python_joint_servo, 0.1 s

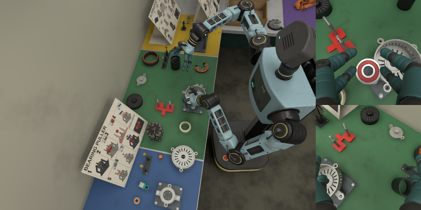R joints 72 91 -67 126 -95 53 -78, 493 -300 236, 61 28 -74, 42 -91 0, 112, tips 19 -80 123, 19 80 123, -19 80 122, -19 -80 122. L joints 30 9 -48 118 -154 84 -80, 447 -85 150, 44 -54 -72, -78 -62 -1, 37, tips 19 27 131, 19 -26 131, -19 -28 131, -19 28 131. Torso joints 707. Base. Camera 512 510 1198, 10 -47 -88, -99 1 -12
right.servo_j([1.255, 1.596, -1.165, 2.201, -1.660, 0.920, -1.353])
right.gripper.move(0.112)
right.move_thumb(0.019, -0.080, 0.123)
right.move_index(0.019, 0.080, 0.123)
right.move_middle(-0.019, 0.080, 0.122)
right.move_ring(-0.019, -0.080, 0.122)
left.servo_j([0.516, 0.162, -0.829, 2.053, -2.692, 1.461, -1.394])
left.gripper.move(0.037)
left.move_thumb(0.019, 0.027, 0.131)
left.move_index(0.019, -0.026, 0.131)
left.move_middle(-0.019, -0.028, 0.131)
left.move_ring(-0.019, 0.028, 0.131)
torso.move(0.707)
base.move(0.000, 0.000, 0.000)

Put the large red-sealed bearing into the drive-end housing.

right.servo_j([1.255, 1.596, -1.165, 2.201, -1.660, 0.918, -1.354])
right.move_thumb(0.019, -0.080, 0.122)
right.move_index(0.019, 0.080, 0.122)
left.servo_j([0.576, 0.089, -0.962, 1.994, -2.690, 1.427, -1.348])
left.move_index(0.019, -0.027, 0.131)
left.move_middle(-0.019, -0.013, 0.127)
left.move_ring(-0.019, 0.013, 0.127)
